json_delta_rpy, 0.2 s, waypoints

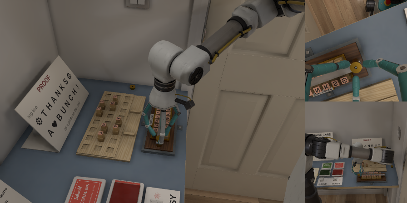R 380 -260 65, 0 0 -100, 47 88 0, 30, tips 0 -21 199, 19 11 199, -19 11 200. Base. Camera 138 265 691, 36 -68 -64, -86 -50 5

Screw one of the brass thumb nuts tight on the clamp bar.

{"arm": {"position": {"x": -0.7, "y": -1.1, "z": -2.7}, "rotation": {"roll": -0.2, "pitch": 0.1, "yaw": 28.7}, "thumb": {"thumb_x": 0.0, "thumb_y": 0.3, "thumb_z": -0.1}, "index": {"index_x": -0.2, "index_y": 0.1, "index_z": 0.0}, "middle": {"middle_x": 0.6, "middle_y": -0.4, "middle_z": -0.1}}}
